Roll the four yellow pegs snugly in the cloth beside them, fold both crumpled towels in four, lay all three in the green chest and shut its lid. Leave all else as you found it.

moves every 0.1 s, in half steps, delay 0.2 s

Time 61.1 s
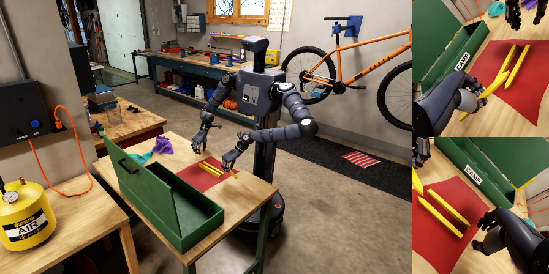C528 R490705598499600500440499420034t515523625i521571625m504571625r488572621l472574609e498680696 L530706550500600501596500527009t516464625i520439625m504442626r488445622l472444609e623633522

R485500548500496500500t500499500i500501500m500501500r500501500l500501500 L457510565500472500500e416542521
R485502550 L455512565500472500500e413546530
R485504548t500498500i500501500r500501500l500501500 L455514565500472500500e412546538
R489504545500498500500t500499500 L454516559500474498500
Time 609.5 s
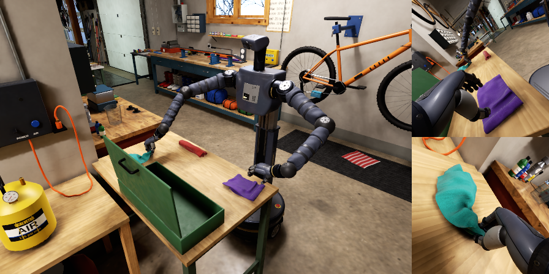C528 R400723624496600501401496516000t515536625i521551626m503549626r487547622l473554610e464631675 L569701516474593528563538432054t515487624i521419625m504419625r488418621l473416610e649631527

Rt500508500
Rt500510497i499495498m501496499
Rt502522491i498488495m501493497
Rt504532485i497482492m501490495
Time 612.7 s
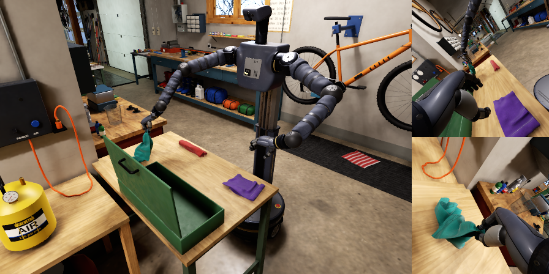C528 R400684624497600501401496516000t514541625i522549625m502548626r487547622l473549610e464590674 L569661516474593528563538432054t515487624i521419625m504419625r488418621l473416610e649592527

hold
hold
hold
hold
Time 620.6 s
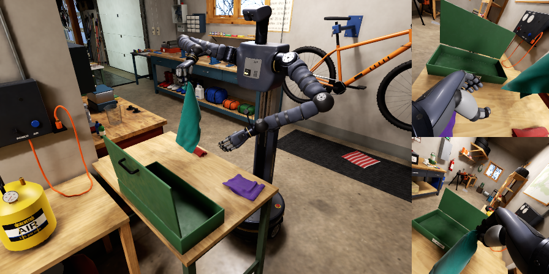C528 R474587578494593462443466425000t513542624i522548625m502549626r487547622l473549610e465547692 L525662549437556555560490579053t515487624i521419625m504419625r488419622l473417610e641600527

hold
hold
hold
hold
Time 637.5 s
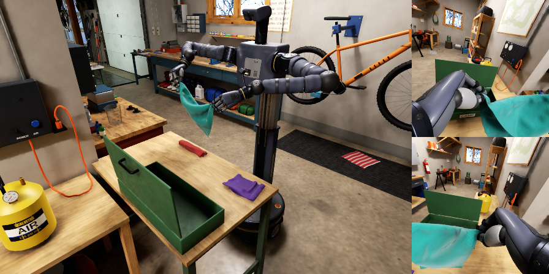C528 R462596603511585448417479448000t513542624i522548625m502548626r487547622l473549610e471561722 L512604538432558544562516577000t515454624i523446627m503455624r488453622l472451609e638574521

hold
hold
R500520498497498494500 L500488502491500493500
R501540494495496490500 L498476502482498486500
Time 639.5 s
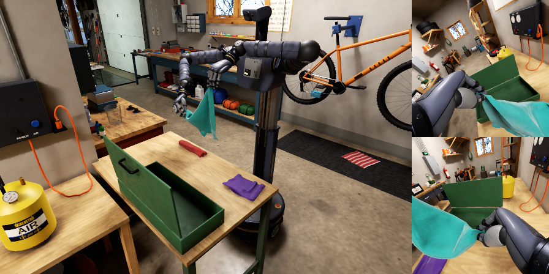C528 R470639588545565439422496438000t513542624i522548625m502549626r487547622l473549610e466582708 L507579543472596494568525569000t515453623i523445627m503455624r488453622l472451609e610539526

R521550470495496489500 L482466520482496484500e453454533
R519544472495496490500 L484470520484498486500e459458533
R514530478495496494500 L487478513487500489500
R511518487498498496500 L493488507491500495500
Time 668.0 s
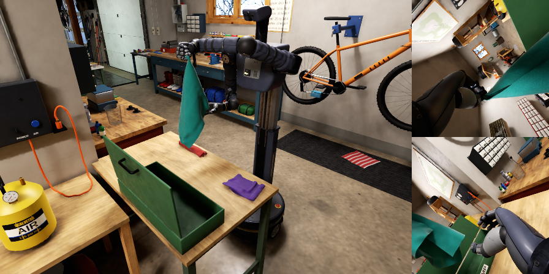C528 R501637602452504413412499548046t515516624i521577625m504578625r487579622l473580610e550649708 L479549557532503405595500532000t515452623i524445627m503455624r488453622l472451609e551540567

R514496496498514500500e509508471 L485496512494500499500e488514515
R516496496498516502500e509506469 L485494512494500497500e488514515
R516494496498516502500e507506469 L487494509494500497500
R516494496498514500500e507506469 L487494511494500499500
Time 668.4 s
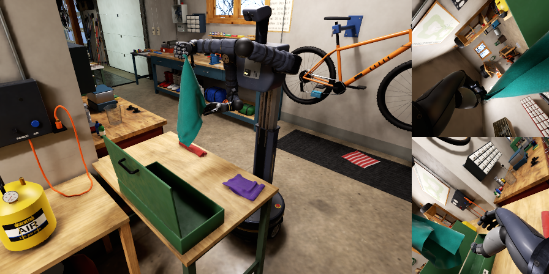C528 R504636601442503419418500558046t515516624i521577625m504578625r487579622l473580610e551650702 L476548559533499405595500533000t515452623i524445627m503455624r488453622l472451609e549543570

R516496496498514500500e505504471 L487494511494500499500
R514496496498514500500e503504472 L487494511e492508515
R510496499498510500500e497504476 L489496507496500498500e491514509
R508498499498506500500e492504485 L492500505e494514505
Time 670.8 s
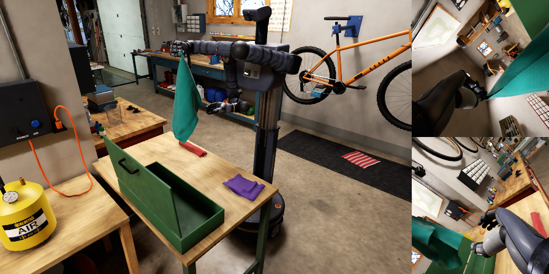C528 R508634601430500429429501570046t515516624i521577625m504578625r487579622l473580610e552652693 L472546563533493406595500533000t515452623i524445627m503455624r488453622l472451609e546546575

hold
hold
hold
hold
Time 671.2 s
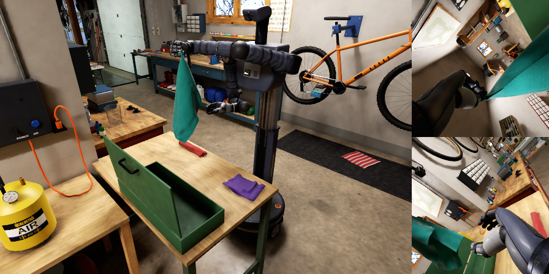C528 R508634601430500429429501570046t515516624i521577625m504578625r487579622l473580610e552652693 L472546563533493406595500533000t515452623i524445627m503455624r488453622l472451609e546546575

hold
hold
hold
hold
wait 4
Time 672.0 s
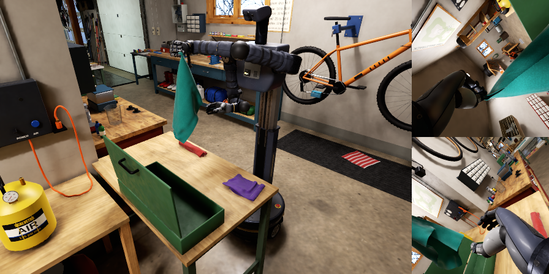C528 R508634601430500429429501570046t515516624i521577625m504578625r487579622l473580610e552652693 L472546563533493406595500533000t515452623i524445627m503455624r488453622l472451609e546546575

hold
R500500496t500499500i500501500m500501500l500501500
R501498490t500498500i500502500m500502500r500501500l500502500
R500496480
R499494472500502502500t500497500i500503500m500503500r500503500l500503500
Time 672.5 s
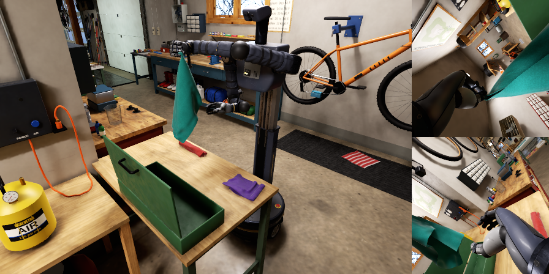C528 R509634599430500429429501570048t515515624i521579625m504579625r487579622l473581610e552652692 L472546563533493406595500533000t515452623i524445627m503455624r488453622l472451609e546546575

R500494468
R500494466500502500500t500497500i500503500m500503500r500503500l500503500
R500494466500502500500e487500459
R501494470502502500500t500498500r500502500e472500461
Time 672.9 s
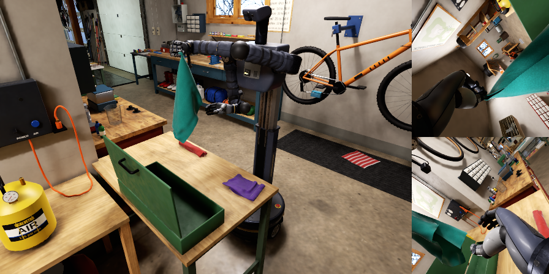C528 R508633592429500430430500571054t515512624i521582625m504582625r487582622l473585610e552652684 L472546562533493406595500533000t515452623i524445627m503455624r488453622l472451609e546546575

R500496478i500501500e471500471
R499498488e480500482
R500500496500500500500e489500491
hold
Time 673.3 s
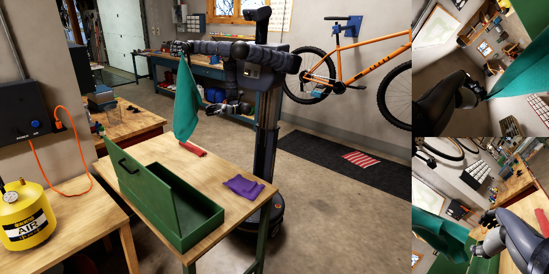C528 R508632588428500430430500572057t515511624i521583625m504583625r487583622l473585610e547652678 L472546562533493406595500533000t515452623i524445627m503455624r488453622l472451609e546546575

R502498500
hold
hold
hold
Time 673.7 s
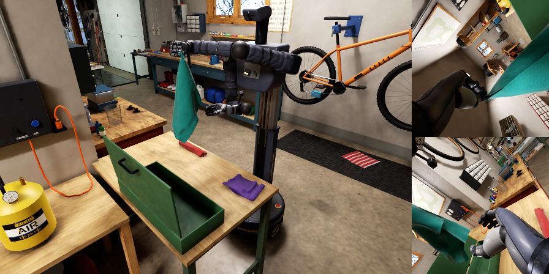C528 R508632588428500430430499572057t515511624i521583625m504583625r487583622l473585610e547652678 L472546562533493406595500533000t515452623i524445627m503455624r488453622l472451609e546546575

hold
hold
hold
hold
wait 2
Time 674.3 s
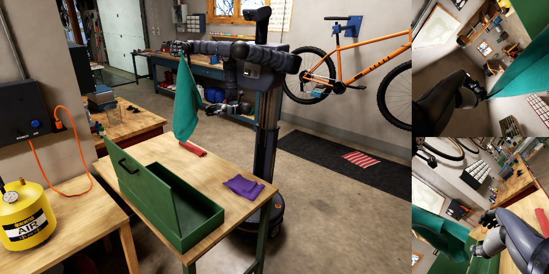C528 R508632588428500430430500572057t515511624i521583625m504583625r487583622l473585610e547652678 L472546562533493406595500533000t515452623i524445627m503455624r488453622l472451609e546546575

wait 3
R496500498t500499500i500501500m500501500r500501500l500501500e489500495
R492500497500502500500t500496500i500504500m500504500r500504500l500504500e481500492
R483500494e483500488
R477500490500504500500t501496500i500503500m500504500l500503499e488498485
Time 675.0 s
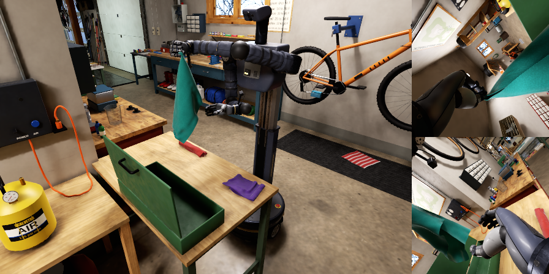C528 R508632588428500431431500572059t514510624i521584625m504584625r487585622l472587609e545652677 L472546563533493406595500533000t515452623i524445627m503455624r488453622l472451609e546546575

R473502489500504500500t501495500i500504500m500504500r500504500l500503499e488498483
R472502487500504500500m500504500l500503499e476496481
R470500487500504500500t500494500i500505500m500505500r500506500l500504499e474496479
R468500487500506500500t500496500l500503499
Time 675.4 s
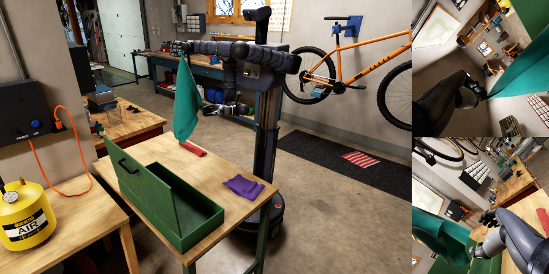C528 R502632585426500433433500574070t515504625i521589625m504589625r487590622l472592608e541652673 L472546563533493406595500533000t515452623i524445627m503455624r488453622l472451609e546546575

R468502487t500494500i500506500m500506500r501506500l500505498
R470500485500504500500t500496500m500504500e476496481
R470500487500504500500t500494500i500506500m500506500r500506500l500505498e474494479
R470500487500506500500e480494480
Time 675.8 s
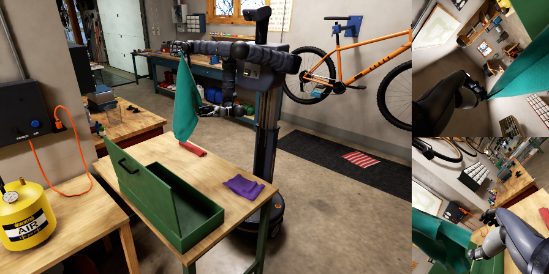C528 R495632582424500436436500576082t515498625i521595625m504595625r488596622l472597606e537651669 L472546563533493406595500533000t515452623i524445627m503455624r488453622l472451609e546546575

R470502487t500494499i500506500m500506500r500506499l500504498e476492481
R470500487500504500500e476492481
R472500487500504500500t500495499i500504499m500506500r500505500l500505497
R475500489500504498500m500503500r500503500l500503498
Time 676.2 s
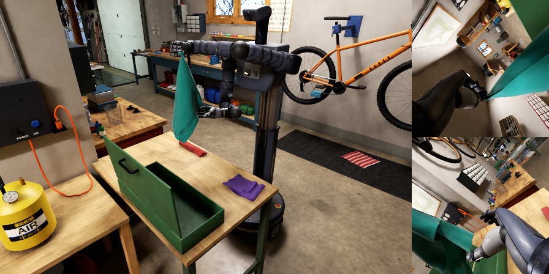C528 R488633580421499438438500579095t515492624i521603625m504602625r488603621l472601604e532650665 L472546562533493406595500533000t515452623i524445627m503455624r488453622l472451609e546546575

R483498492t500497499i500503499m500503500r500503500l500503498
R489500495500502500500m500502500
hold
Rl499503498
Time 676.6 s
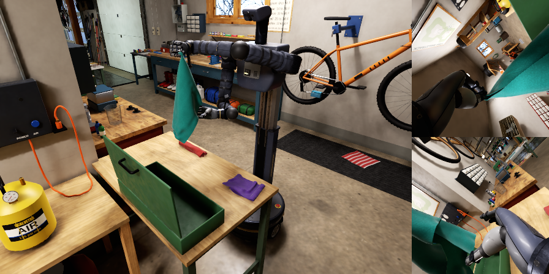C528 R484633578420500440440500580096t515488623i521604625m504606625r488607621l473601604e530649662 L472546562533493406595500533000t515452623i524445627m503455624r488453622l472451609e546546575

hold
hold
hold
hold
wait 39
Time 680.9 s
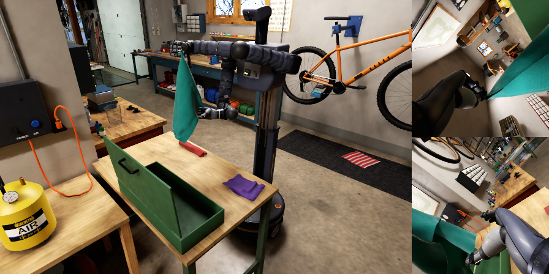C528 R484633578420500440440500580096t515488623i521606624m504606625r488607621l472603603e530649662 L472546563533493406595500533000t515452623i524445627m503455624r488453622l472451609e546546575

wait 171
R504500504500500502500t500502501i500499500m500499500r500499500l499500500 L500496500
R509500507500502504500m500498500r500498500 L502492500
R515498512501504508500 L502482502
R520496516503506512500t500502501i500501500m500498500r500498500l500501500 L502474502
R524496519506506515500 L502470502
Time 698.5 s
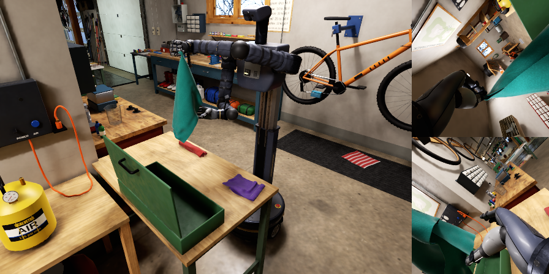C528 R486632579419497441441498581096t515489623i521601626m504605625r488605621l472602604e531649663 L472544562533493406594500533000t515452623i524445627m503455624r488453622l472451609e546545575

R528496521506506517500t500502501i500501500m500497500r500498500l500499500 L504468500
R528496521504508518500t500506501i500498500 L504466500
R526494517504508516500t500503500m500497500r500497500l500501500 L504466500
R522492514504508516500t500505501l500499501 L506468499
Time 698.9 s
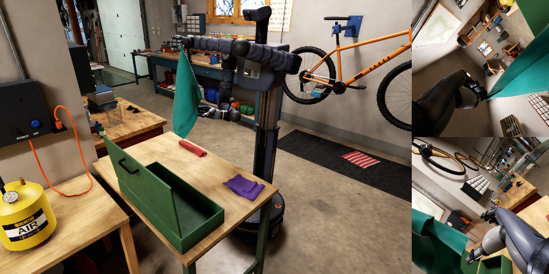C528 R491631584417490445446488584094t515493624i521601626m504602625r488603621l472601604e532650665 L472537563533493406594500533000t515452623i524445627m503455624r488453622l472451609e547542576

R519492512504508518500t500511502i500499500m500496500r500497500l500498502 L506468499
R515492506504508518500t499500500i500503498m500498500l500499501 L506468499
R510490503504508516500t500498499i500504498m500498500r500498500l500498501 L506468499
R506490499506506515500 L506470499500502498500
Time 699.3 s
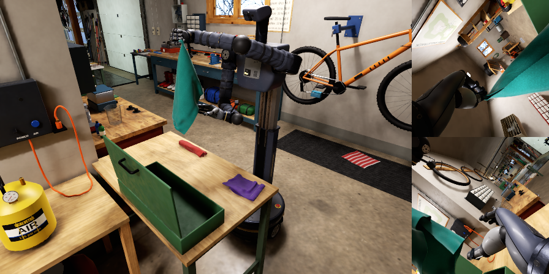C528 R495629587416481450454479586080t515501626i521594628m504599625r488600621l472599605e532650665 L474530563533493406595500533000t515452623i524445627m503455624r488453622l472451609e548539577

R506488495506506515500t500499499i500505498m500498500r500498500l500498501 L506468499
R505488493504508518500 L506468501500500500500
R505486493504508518500t500501500i500506498m500498500r500498500l500498501e484492482 L508468501
R505486493504508516500t500508501i500505499m500498500e476490483 L508470501
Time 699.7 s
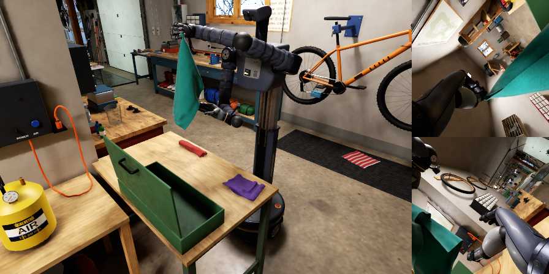C528 R497626586416471454463470588084t515497624i521595627m504597625r488597621l472598606e531649662 L475523562532493406595500532000t515452623i524445627m503455624r488453622l472451609e549536577

R503484494506508515500t500502500i500506498r500498500e478490482 L508470499
R505484491506506515500i500503498e484492484 L510470499
R507482491504506518500t500498500i500497499m500499500r500498500l500499501e482490484 L512468499
R509480491504508518500t500504500i500504499m500498500 L512468501
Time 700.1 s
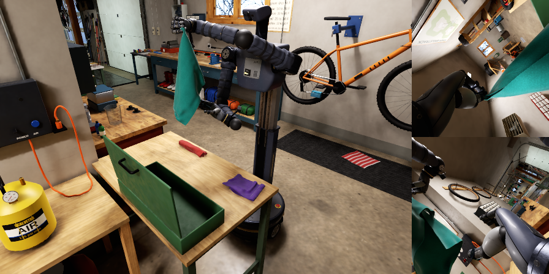C528 R498622584418463457471462588081t515500624i520597627m504595625r488595621l472597606e526647659 L477516562532493406595500532000t515452623i524445627m503455624r488453622l472451609e551532577

R509480491504508516500t501513501i500501500m500496500 L512470499
R509478489504506516500t500501500i500499499m500499500r500499500l501500500 L512470499e515474506
R509478489506506517500i500495499m500499500r500498500l500500501 L512470501e519468508
R509476489506508517500t500498499i500502499m500499500e497494488 L514468500e515472506
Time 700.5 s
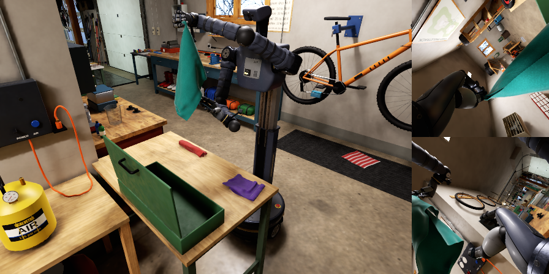C528 R500618583420455460480457588073t515507625i520597627m504592625r488594621l473594607e524645655 L479510562532493406595500532000t515452623i524445627m503455624r488453622l472451609e553528578

R509476489506508515500t500508500i500502501m500497500r500498500 L514470500
R511474487504506516500t500499500i500498500m500499500 L514470498
R510472485504506518500t500504500i500493500m500498500r500498500l500499501 L516470498
R510472485504508518500t500496499i501502498m500499500 L516470498
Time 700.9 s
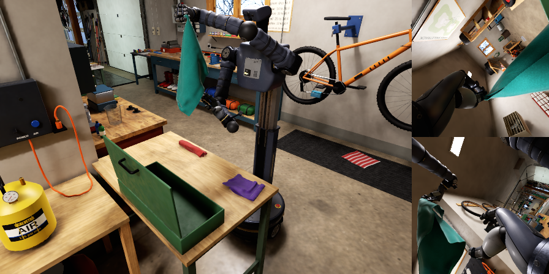C528 R502612580425446463492452587072t515506625i520595627m504591625r488592621l472593607e523643652 L482503562532493406595500532000t515452623i524445627m503455624r488453622l472451609e556523579

R510472485504508516500t500498499i501499499r500498500l500498501 L516470500
R511470487506508515500t500497500i500497500 L516470500e517478504
R513468487506506517500t500500501i500494500m500499500r500498500l500498501e476484485 L518472500e521472506
R512468485504506518500t500503500i500499500l500499500e472480481 L518470500e519476504
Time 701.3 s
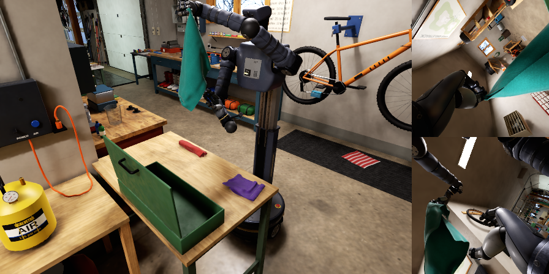C528 R505605576430438465503448585072t515504624i521592625m504590625r488590621l472592608e520641648 L486497562532493406595500532000t515452623i524445627m503455624r488453622l472451609e558520579

R512468483504508516500t500508500i500499500m500498500l500499500e472478479 L518472500
R512466483506508515500t500502500i500498500m500499500e472476481 L518472498
R510466483506506517500t500508500i500492500m500496500r500498500l500499500e470476483 L518472498
R510466483504506516500t500499500i500499500m500499500e470474481 L518474500
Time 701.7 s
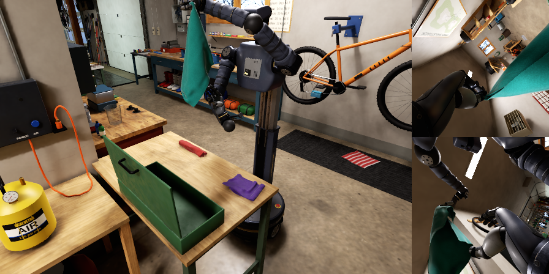C528 R508598573436431467515446583065t515509625i521589625m504588625r488589621l472590609e514636644 L490490562532493406595500532000t515452623i524445627m503455624r488453622l472451609e562516580

R510470485504506514500t500498500i500499500e472474481 L516476502
R509478489503504510500t500495500e481480488 L514480500
R505486493503502506500 L508488501
hold
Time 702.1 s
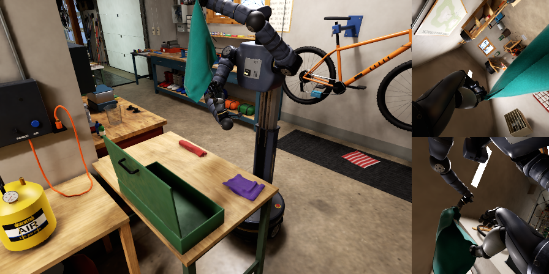C528 R510592570441426467522446581064t515508625i521587625m504587625r488587621l472589609e509631640 L493486562532493406595500532000t515452623i524445627m503455624r488453622l472451609e564513580

L500500500
hold
hold
hold
